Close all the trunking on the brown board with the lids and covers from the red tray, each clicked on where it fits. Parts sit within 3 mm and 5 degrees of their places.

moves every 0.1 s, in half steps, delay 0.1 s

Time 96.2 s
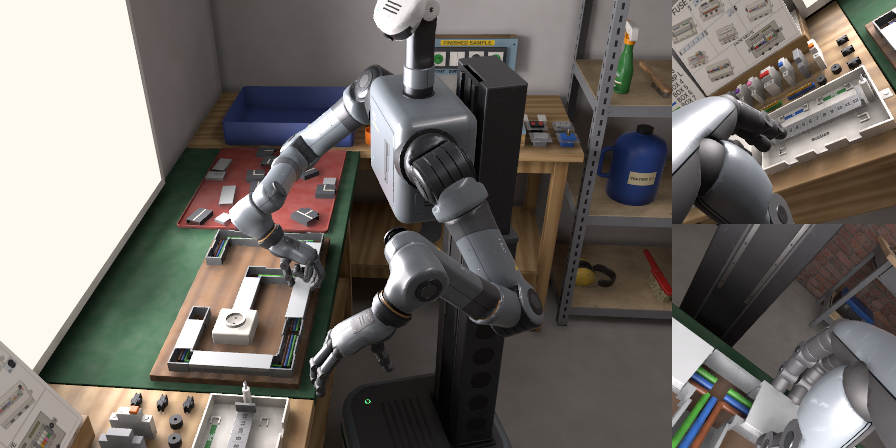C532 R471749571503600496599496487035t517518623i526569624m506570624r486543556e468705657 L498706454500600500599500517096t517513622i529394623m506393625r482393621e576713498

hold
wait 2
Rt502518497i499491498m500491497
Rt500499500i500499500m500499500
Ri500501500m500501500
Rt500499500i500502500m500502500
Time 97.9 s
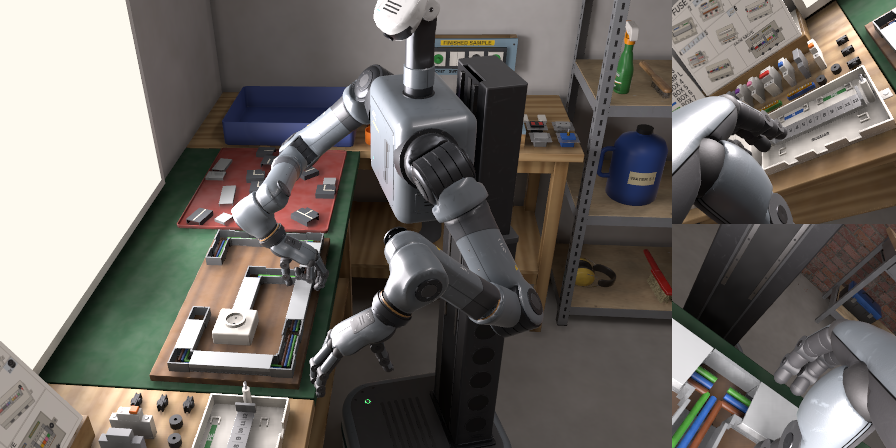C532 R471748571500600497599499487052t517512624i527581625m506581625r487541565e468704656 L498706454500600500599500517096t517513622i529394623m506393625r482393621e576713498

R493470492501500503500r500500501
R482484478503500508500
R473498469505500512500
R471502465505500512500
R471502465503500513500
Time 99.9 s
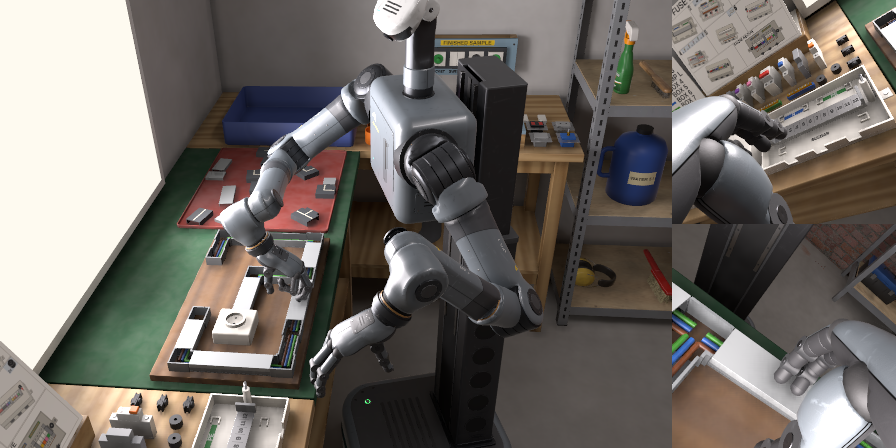C532 R461746560488599502598512487054t517512624i527583625m506583625r487540567e461700643 L497706454500600501599500517096t517513622i529394623m506393625r482393621e576713498

Ri500497499m500498499
Rm500497499
hold
R497492505500502500500t500493500i501506500m500505500
R494478512500506500500t500490500i501509500m500509500
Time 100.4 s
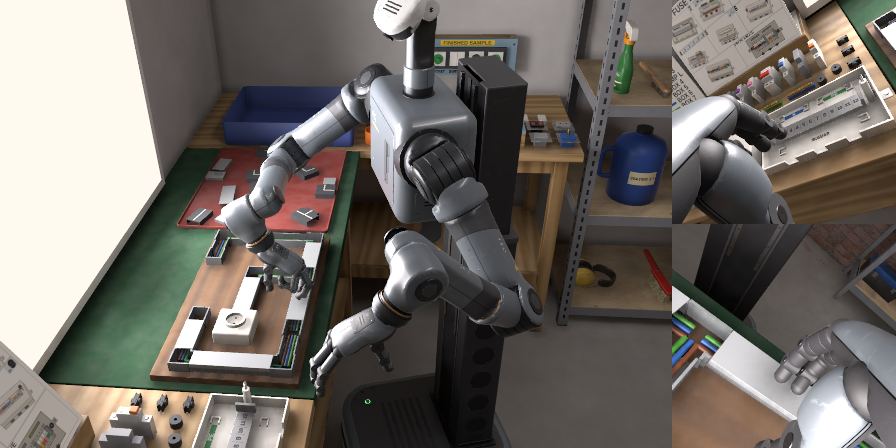C532 R461744559486599502598514487053t517512624i527581624m506582625r487540567e461699643 L498706454500600500599500517096t517513622i529394623m506393625r482393621e576713498

R483476534500514500500
R466486563500524500500
R455498589500534500500
R451502605500542500500
R457500615500548500500
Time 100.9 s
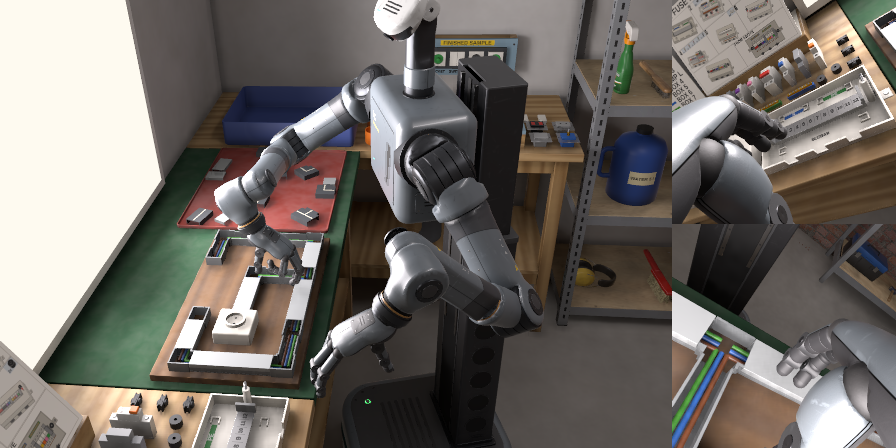C532 R454740572487599504594514470071t517503624i528590624m506591625r487540567e463698657 L498706454500600501599500517096t517513622i529394623m506393625r482393621e576713498

R464500619500550500500
R472500621500552500500
R479500622500554500500e579480605
R487502623500556500500
R496502623501556498500
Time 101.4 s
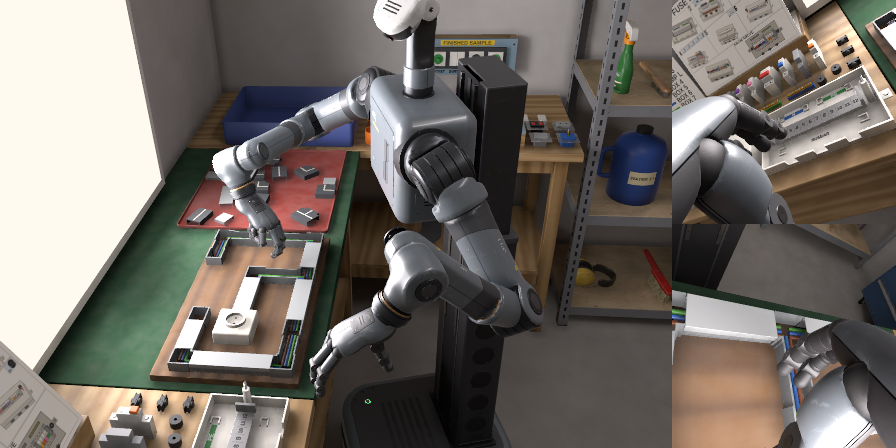C532 R446740605490599509569514429071t517502624i528590624m506591625r487540567e480695688 L498706454500600501599500517096t517513622i529394623m506393625r482393621e576713498

R502500624501558498500
R509500623500558500500
R518502619502556501500
R525502609502552501500e602416547
R528502599500550500500e608456526
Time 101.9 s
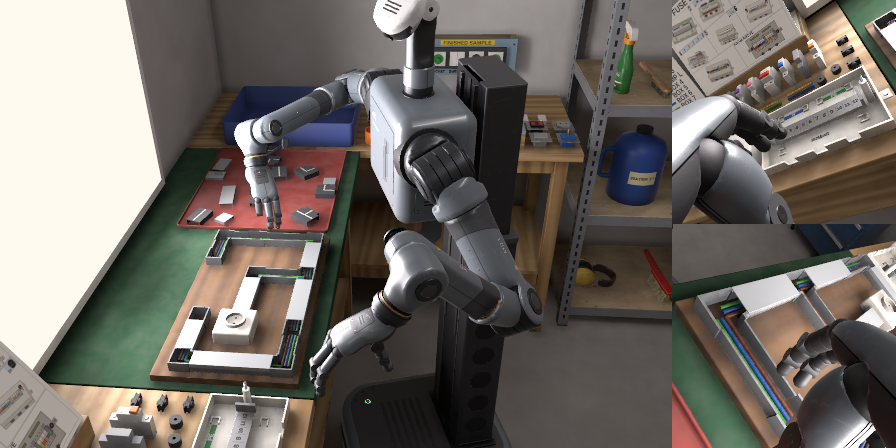C532 R447740638497599513523513404071t517502624i528590624m506591625r487540567e508678710 L498706454500600501599500517096t517513622i529394623m506393625r482393621e576713498

R535502603501552498500e632510504
R547502616501556498500e648524487
R556502618501556498500
R565502614503556499500
R571502608503554499500e635524441
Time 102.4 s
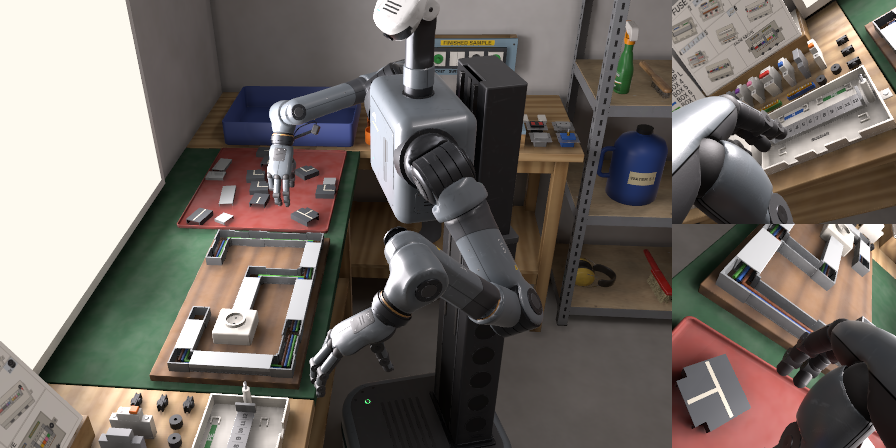C532 R458740667503599512474513404071t517502624i528590624m506591625r487540567e544675710 L498706454500600501599500517096t517513622i529394623m506393625r482393621e576713498

R576502602501552498500e626562411
R584504594501550498500e609584387
R588510583502546496500e581584380
R581516566502538496500e553568392
R568520548499528497500e529554412
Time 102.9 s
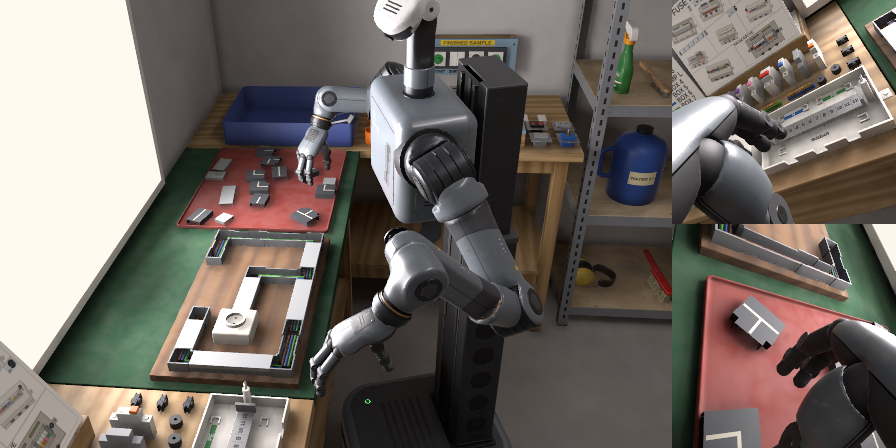C532 R479740693508599510433513427071t517502624i528590624m506591625r487540567e574690686 L498706454500600500599500517096t517513622i529394623m506393625r482393621e576713498

R549526532499516497500e512546432
R533528519499508497500e499536453
R516520508e497520474
R504508500e497508492
hold
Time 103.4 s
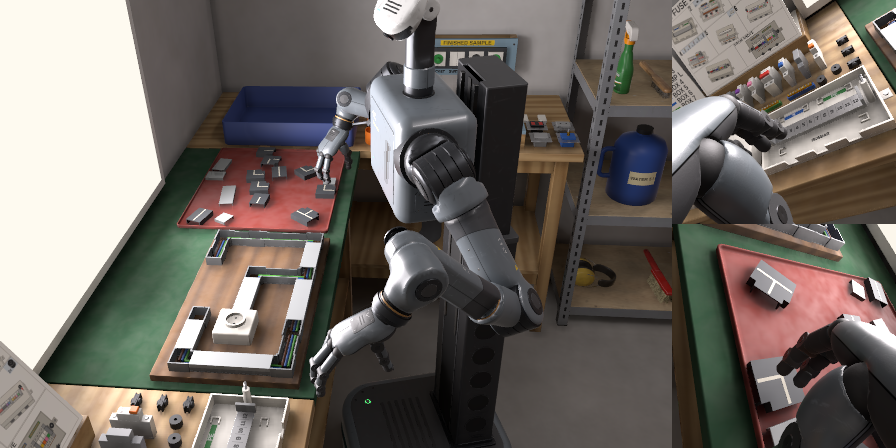C532 R491745702511599509423514438071t517502624i528590624m506591625r487540567e578700670 L498706454500600500599500517096t517513622i529394623m506393625r482393621e576713498

hold
hold
R500502500
R496516498
R492528498500498500500
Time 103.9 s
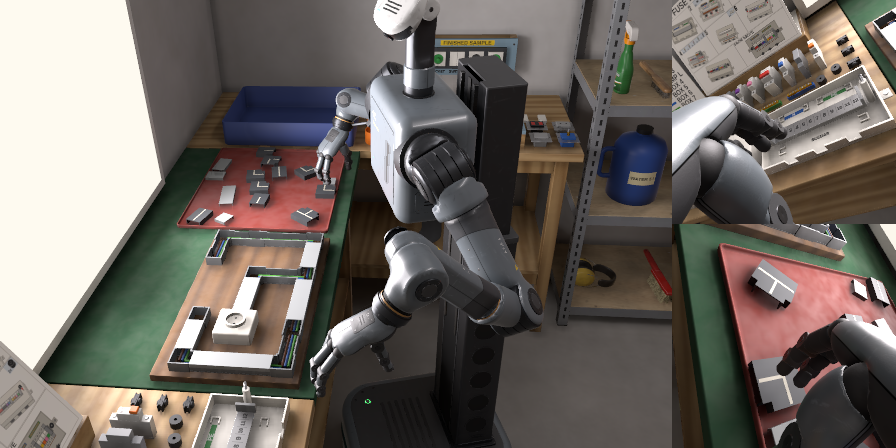C532 R491746702511599509423514438071t517502624i528590624m506591625r487540567e578700670 L498706454500600500599500517096t517513622i529394623m506393625r482393621e576713498

R494528499
R496520500
R492508498
R486502497
R481502497
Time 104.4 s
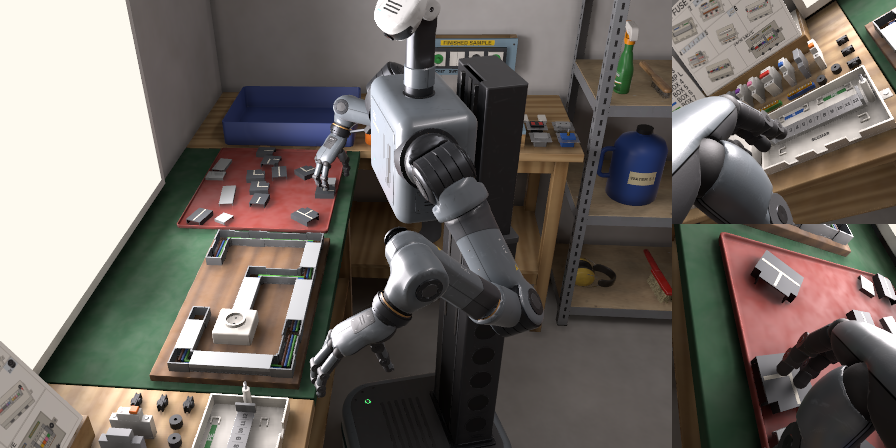C532 R489751701511599509423514437071t517502624i528590624m506590624r487540567e576702670 L498706454500600500599500517096t517513622i529394623m506393625r482393621e576713498

R483502498500500500500
R490502497m500502500
R496500498
R500486500i500501500
R498472499499500502500m500502500
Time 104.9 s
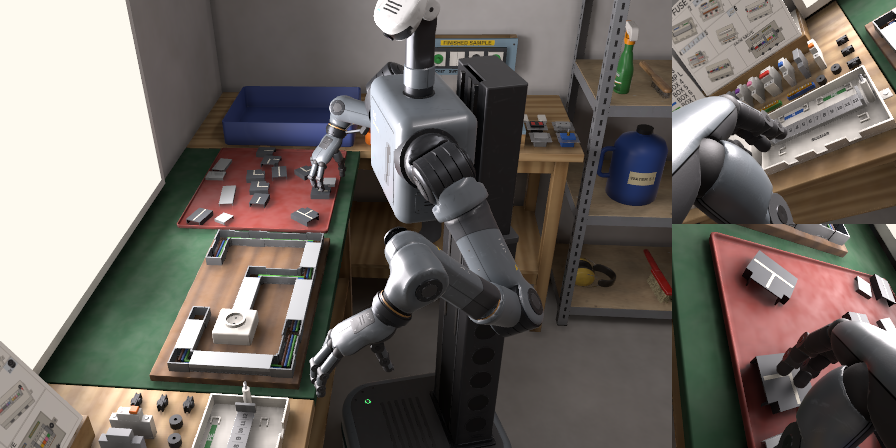C532 R486751700511599509423514437072t517502624i528590624m506591624r487540567e574703671 L498706454500600500599500517096t517513622i529394623m506393625r482393621e576713498

R487480487495500506500m500500501
R474496476490500511500
R468506470488500514500m500499500
R470506471488500514500
R481504484493500510500
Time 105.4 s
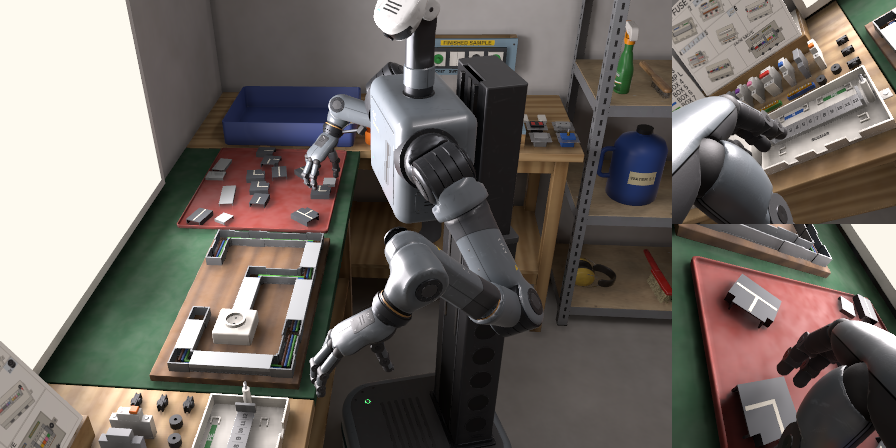C532 R480748695502600502423503437072t517502624i528591624m506591625r487540567e573705670 L498706454500600500599500517096t517513622i529394623m506393625r482393621e576713498

R494502495
hold
hold
R498518499
R496536500
R497536501
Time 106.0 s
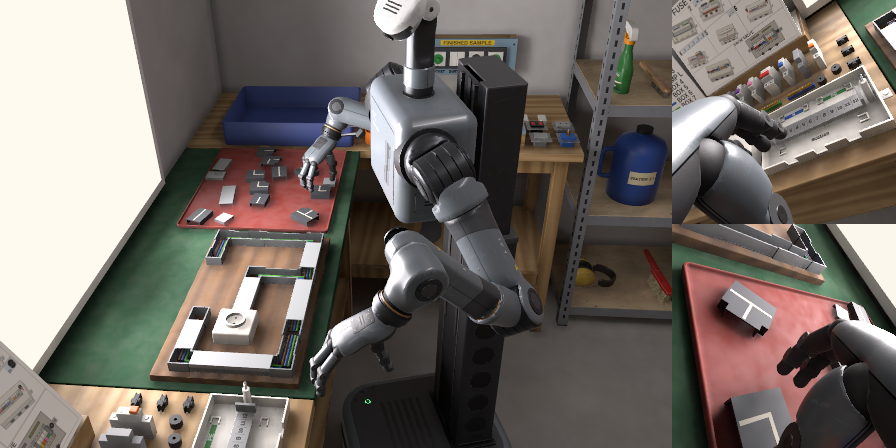C532 R479750693499600500423499437072t517502624i528591624m506591625r487540567e572706669 L498706454500600500599500517096t517513622i529394623m506393625r482393621e576713498

R500526500
R500514500
hold
hold
hold
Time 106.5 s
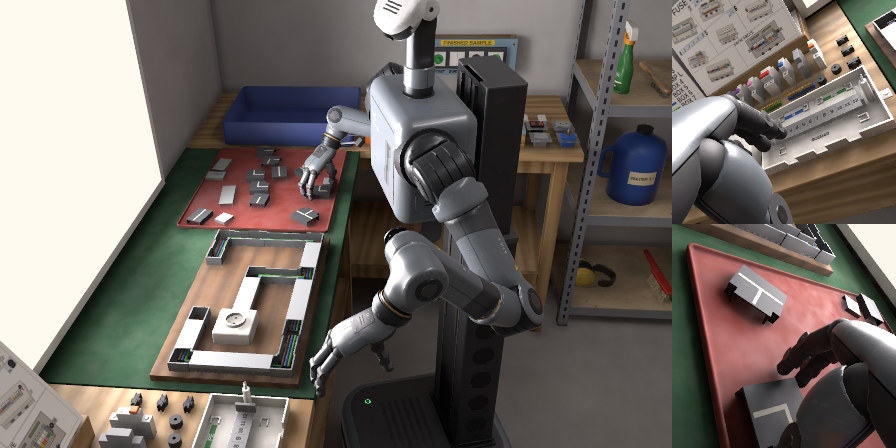C532 R478756693499600500423499437072t517502624i528591624m506591625r487540567e571707668 L498706454500600500599500517096t517513622i529394623m506393625r482393621e576713498

Rt500505500i499494500m500495500
hold
Rt500505500i499494500m500495500
Rt500505500i499494500m500495500
Rt500505500i499495500m500495500
Rt500499500i500499500m500499500
Rt501512500i500495500m500495499r500500499
Rt502526497i499489499m500489498r500500497
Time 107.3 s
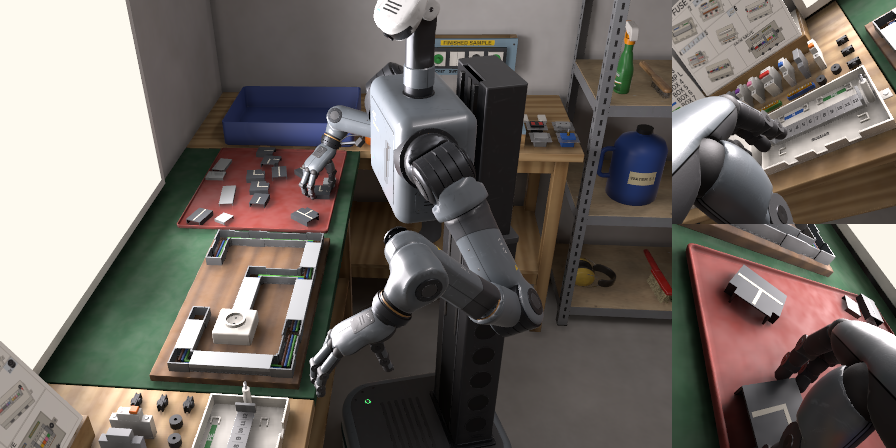C532 R478756693499600500423499437060t516507624i527583625m506584625r487540567e571707668 L498706454500600500599500517096t517513622i529394623m506393625r482393621e576713498

Rt503537493i499483498m500484496
Rt502534494r500500497
R499486502t503535493i498480497m500481496r500500497
R499462502r500500497
R483444494r500500497
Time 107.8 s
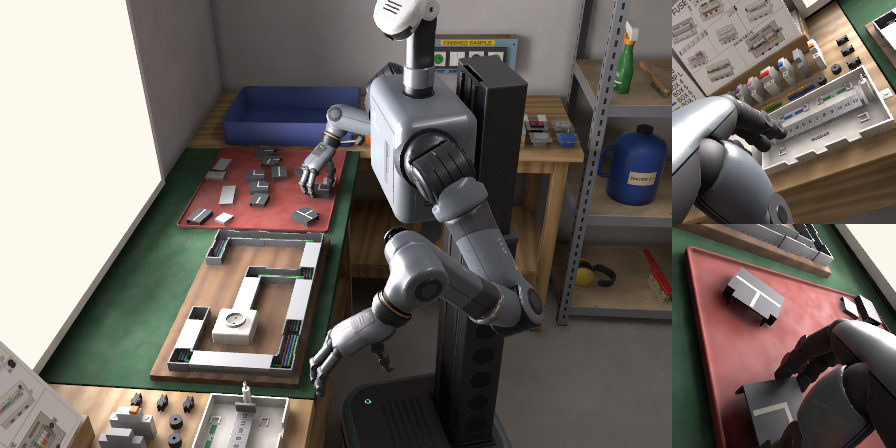C532 R478754694499600500423499437055t516511624i527582625m506583624r487540562e571707668 L498706454500600500599500517096t517513622i529394623m506393625r482393621e576713498

R456438480t504535492r500500497
R426448465e451520535
R405466449r500501497e430530536
R396482436e420530534
R397494430500502500500e418528525
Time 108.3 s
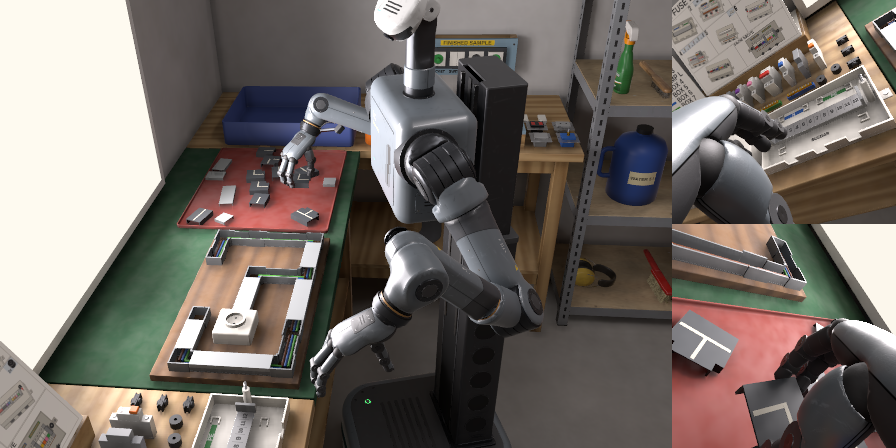C532 R461741685500600500423499437055t516511624i527581625m506583624r487541558e562710676 L498706454500600500599500517096t517513622i529394623m506393625r482393621e576713498

R402498423r500501499e415528517
R406500416e414526510
R410500412e412524500
R415500407e412524491
R420500401
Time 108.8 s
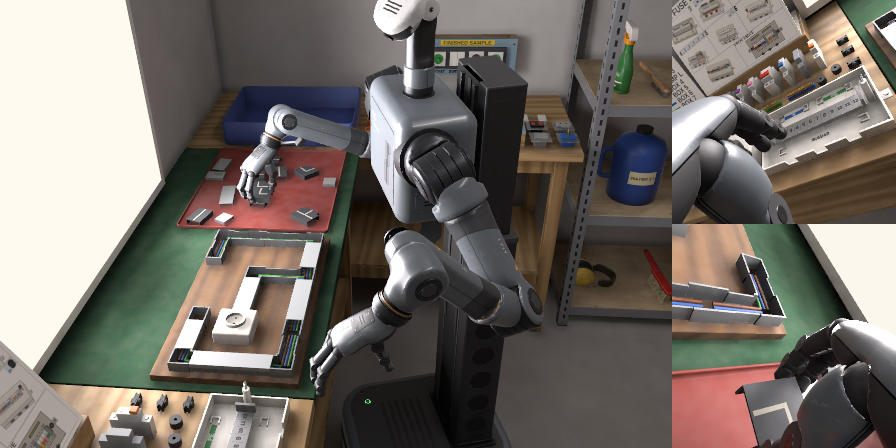C532 R435741663500600500422500437055t516511624i527581625m506583624r487542557e539717680 L498706454500600500599500517096t517513622i529394623m506393625r482393621e576713498

R426500398
R433500394
R437500390
R441500387
R446500385e427510445
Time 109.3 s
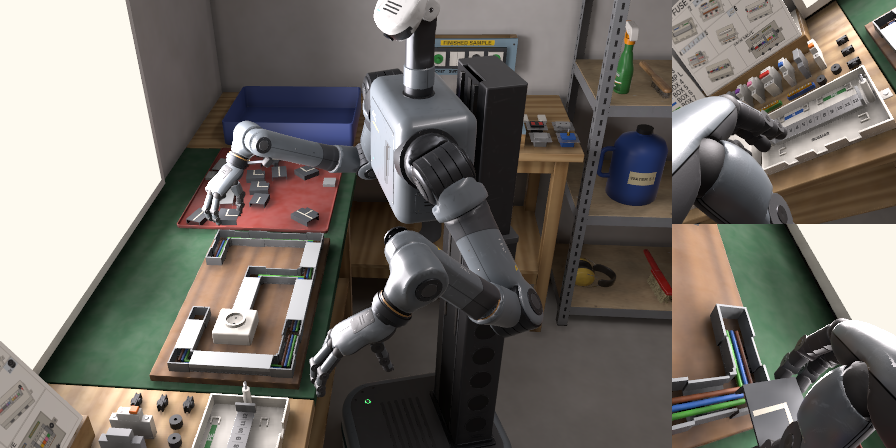C532 R415741634500600500422500437055t516511624i527581625m506583624r487542557e515722675 L498706454500600500599500517096t517513622i529394623m506393625r482393621e576713498

R453498384
R458498380
R463500378497502501500
R470500377
R477500376500500500500
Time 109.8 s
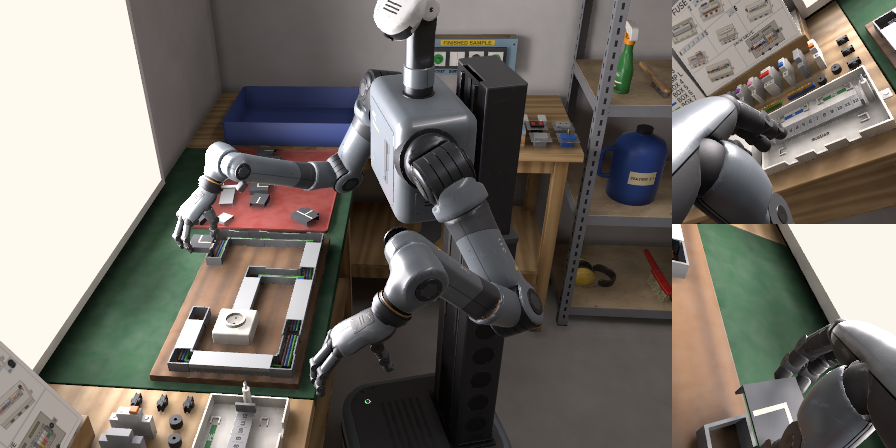C532 R403741602500600499422500438054t516511624i527581625m506583624r487542557e496723659 L498706454500600500599500517096t517513622i529394623m506393625r482393621e576713498

R480500376
R486498374e449480445
R492498375e447472458
R498500376e446464461
R503500374497500501500e439454465
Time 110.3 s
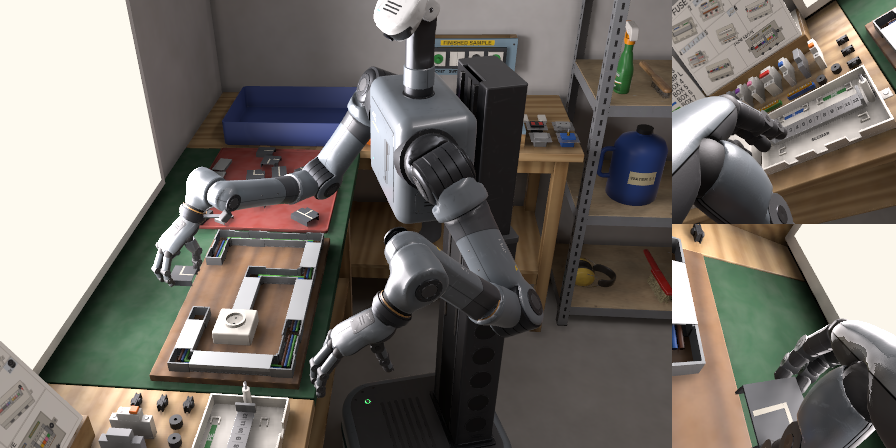C532 R399740572500600500422501438054t516511624i527581625m506583624r487542557e481718643 L498706454500600500599500517096t517513622i529394623m506393625r482393621e576713498

R508500374e434444466
R514500375e433436459
R520500378e441430448
R525500380t505535492r500501500e457434434
R527502393e485456423
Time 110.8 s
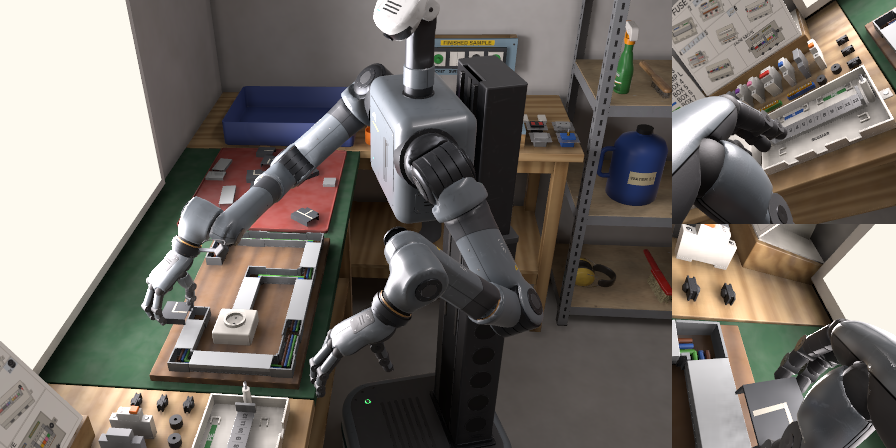C532 R402741535500600500422500438054t516511624i527581625m506583624r487542557e464702631 L498706454500600500599500517096t517513622i529394623m506393625r482393621e576713498

R528506409e507476425
R524510427
R518514446
R512510468e505486473
R506504488
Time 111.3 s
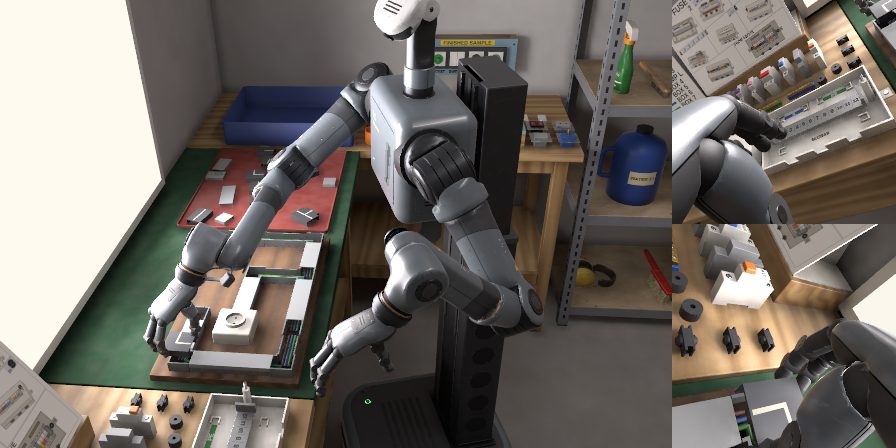C532 R408743514500600500422500438054t517511624i527582625m506583624r486543557e464694612 L498706454500600500599500517096t517513622i529394623m506393625r482393621e576713498

hold
hold
hold
R496512496507498490500e496476478
R492522494512494481500e495456457
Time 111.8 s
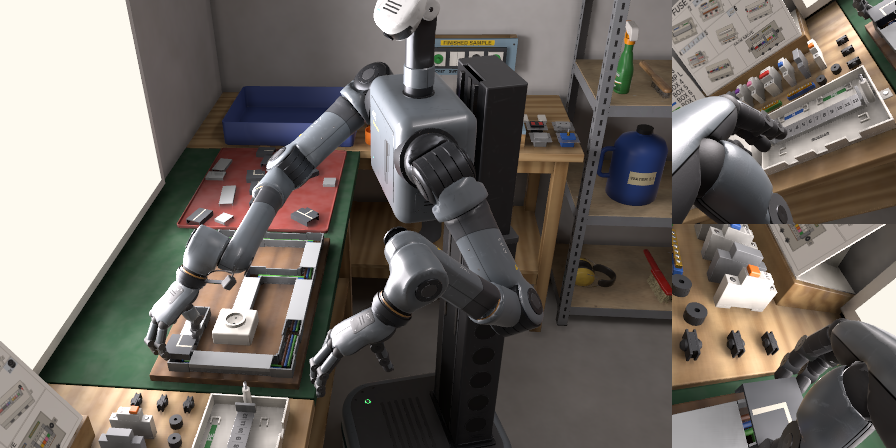C532 R408744513501600500422501438054t517511624i527582625m506583624r486543557e464693611 L498706454500600500599500517096t517513622i529394623m506393625r482393621e576713498

R494518495509496487500e498464465
R498512499503498495500e499484488
R504506504e495496506
R508502511e489502517
R507502508499500502500e488502519
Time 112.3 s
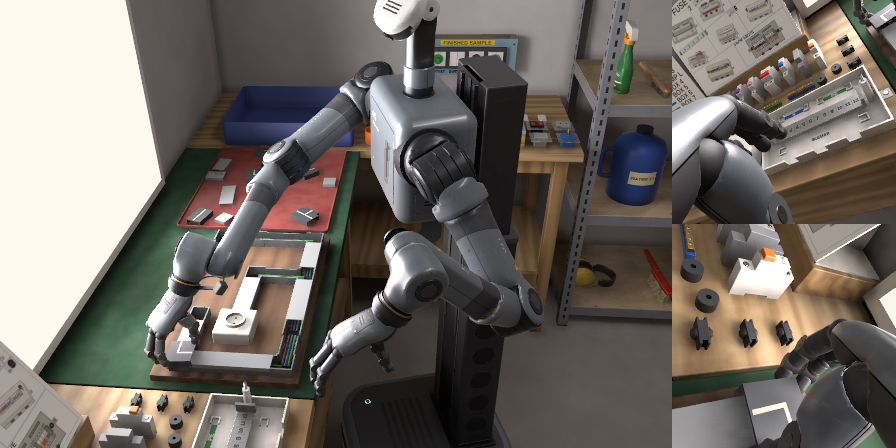C532 R408748513509599505424511436054t517511624i527582625m506583624r486543557e463686606 L498706454500600500599500517096t517513622i529394623m506393625r482393621e576713498

R505506503496500503500e490502515
R504506502495500506500t502534493e491504518
R504508502493500510500e491508518
R504508502494500508500e495508518
R503508499495500506500
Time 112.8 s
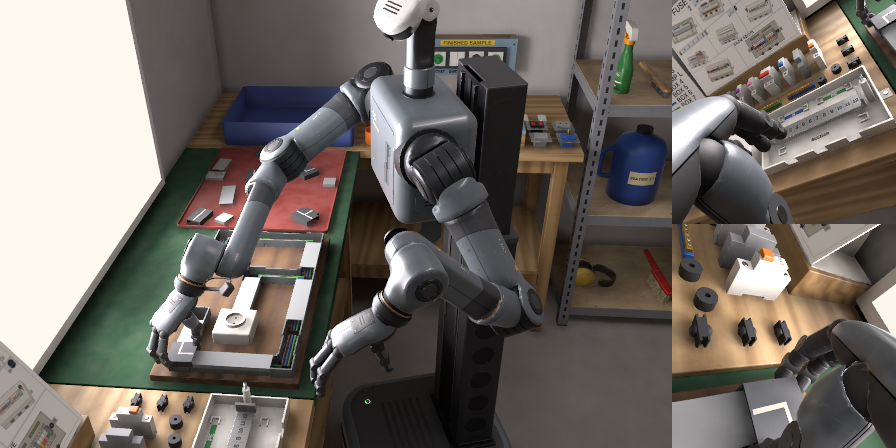C532 R408749514503600501423503436054t517512624i527582625m506583625r486543557e461687611 L498706454500600501599500517096t517513622i529394623m506393625r482393621e576713498

hold
hold
hold
R500516500
R500532500
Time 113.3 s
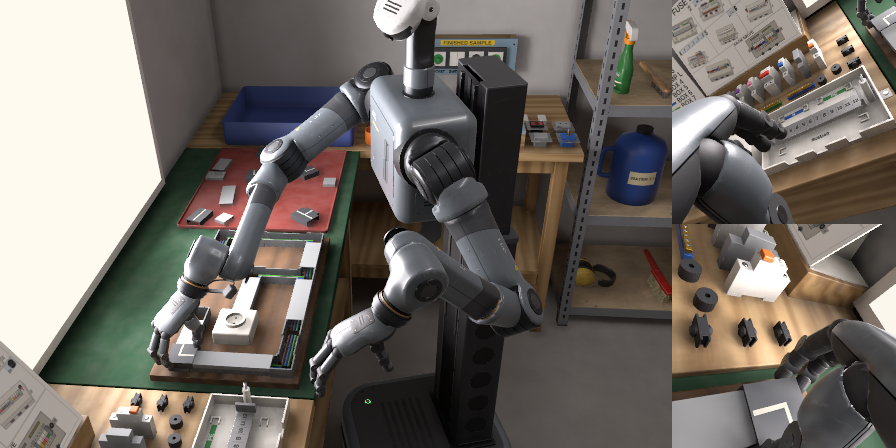C532 R408750513501600499423501436055t516511624i527582625m506583625r486543557e461688612 L498706454500600500599500517096t517513622i529394623m506393625r482393621e576713498

R501534503
R501536503
hold
hold
R501526503
R501516503
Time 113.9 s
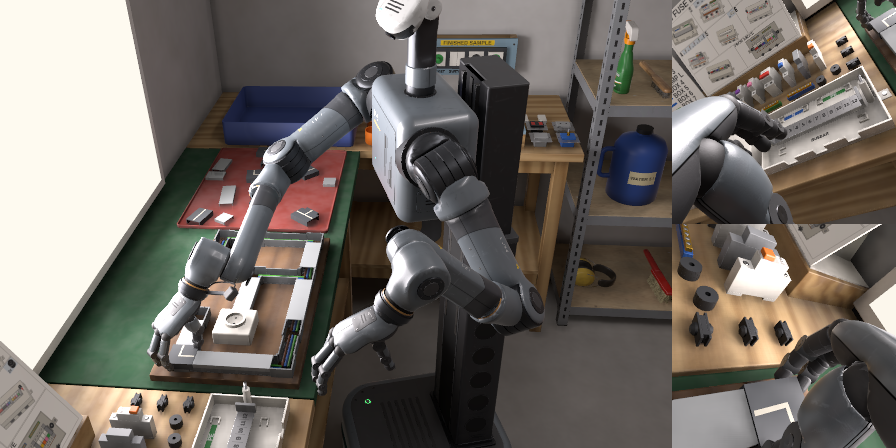C532 R408751513500600499423499436054t516511624i527581624m506582624r486543557e462688611 L498705454500600500599500517096t517513622i529394623m506393625r482393621e576713498

R501506503
R502496501
R502496501
R502496501
hold
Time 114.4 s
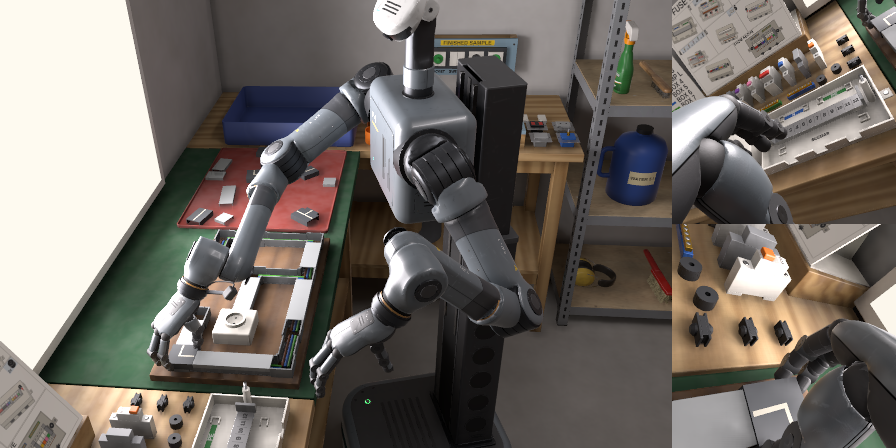C532 R408751513501600499423500436054t516511624i527581624m506583624r486543557e461689612 L497706454500600501599500517096t517513622i529394623m506393625r482393621e576713498

hold
R502498501t502527496i499486499m500487498
R502500501t501509500i500495500m500495500
Rt500499500i500501500m500501500
Rt500499500i500501500m500501500
R502498501t500499500i500501500m500501500
R502492501t500498500i500502500m500502500
R501472503t500494500i500505500m500505500r500499501
R500452513i501505500m500506500r500499505
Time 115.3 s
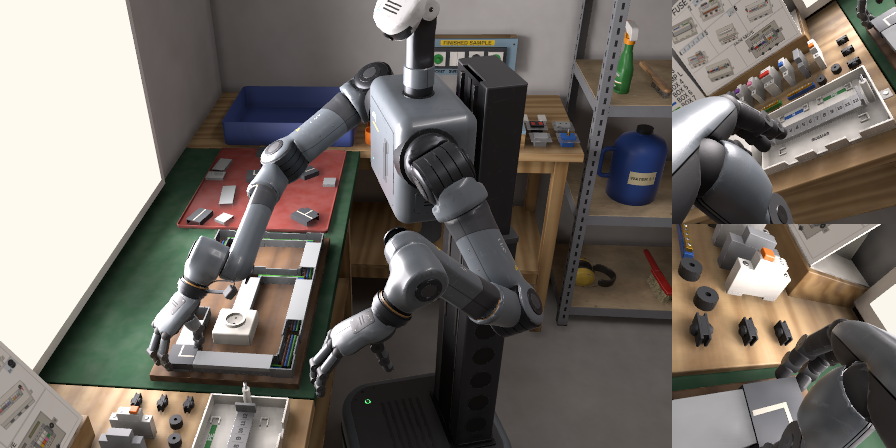C532 R408750513501600499423501436061t516508624i527585625m506586625r486543557e461688612 L498706454500600500599500517096t517513622i529394623m506393625r482393621e576713498

R501454550501498498500t501497500m500504500r500497507e469490565
R501470590501496498500t501501500i500501500m500499500r500498507e468500603
R501486617501494498500i500499500m500497500r500499505e478508623
R501494631502494496500r500500503e489506631
R503500636505494496500
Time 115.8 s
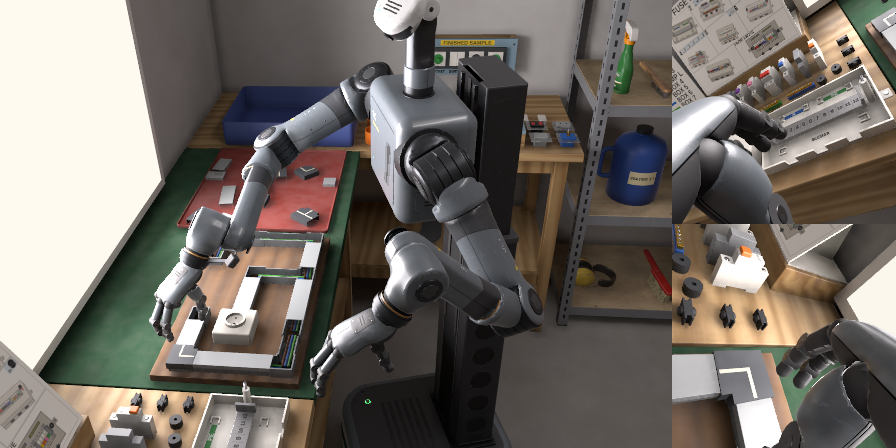C532 R409741530502600500425501434068t517505624i527589625m506589625r487540565e455688633 L498706454500600501599500517096t517513622i529394623m506393625r482393621e576713498

R504500634504492497500r500500501
R505502632504492497500
R504502634504492496500e526476616
R503502636504492496500e532466613
R504502634504492497500e540460608
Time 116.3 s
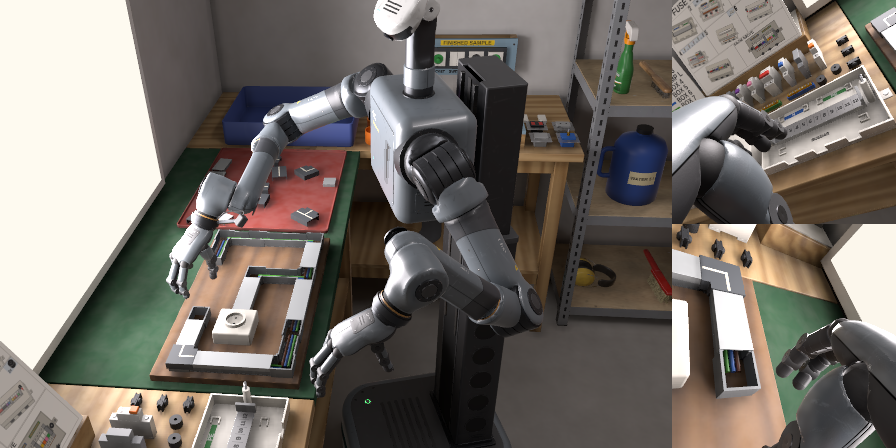C532 R410741562503600502429504430067t517505624i527588625m506588625r487540566e459686666 L498706454500600501599500517096t517513622i529394623m506393625r482393621e576713498

R504502634504492497500
R504502634504492496500
R504502634504494496500
R504502634504494497500
R502500633504492497500
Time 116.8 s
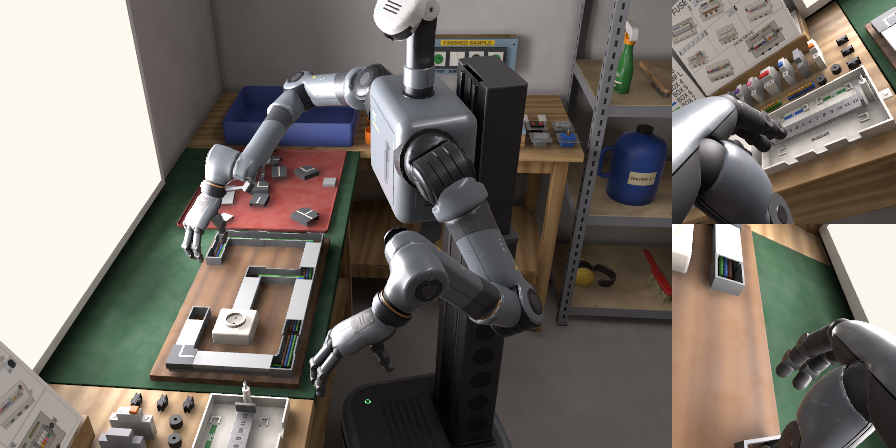C532 R412741602506600506435508425066t517505624i527588625m506588625r487540566e472673693 L498706454500600501599500517096t517513622i529394623m506393625r482393621e576713498

R503500632504492496500
R503500631504494497500
R505502632504494497500
R504502630504492497500
R504504625504494497500
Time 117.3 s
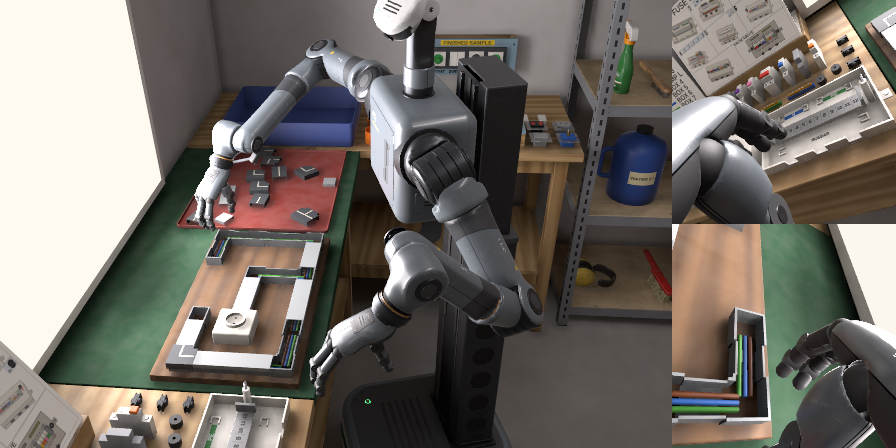C532 R413741638507599509440511421066t517505624i527588625m506588625r487540566e488656706 L498706454500600501599500517096t517513622i529394623m506393625r482393621e576713498

R505514610504494497500
R501522590
R501530564
R502532541503498499500e498502499
R502520519
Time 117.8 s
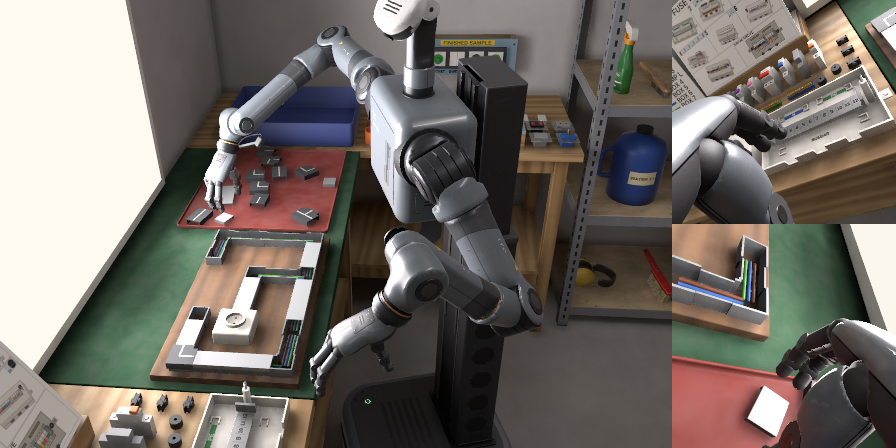C532 R414745666508599511443513419066t517505624i527588625m506588625r487540566e494650709 L498706454500600500599500517096t517513622i529394623m506393625r482393621e576713498

R500506504
R500500500500500500500
R500500500
hold
hold
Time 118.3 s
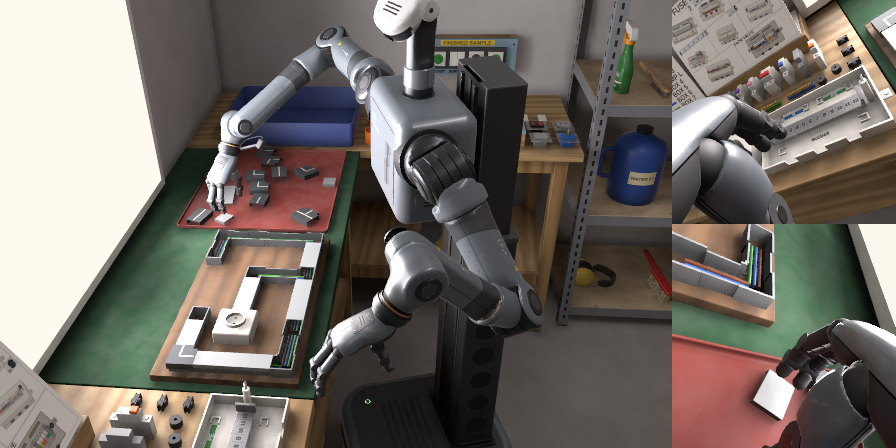C532 R414748668508599511444514418066t517505624i527588625m506588625r487540566e494650708 L498706454500600500599500517096t517513622i529394623m506393625r482393621e576713498

Re507510504
Re512520506
Re514528507
Re514530507
Re517536506 Le502500501
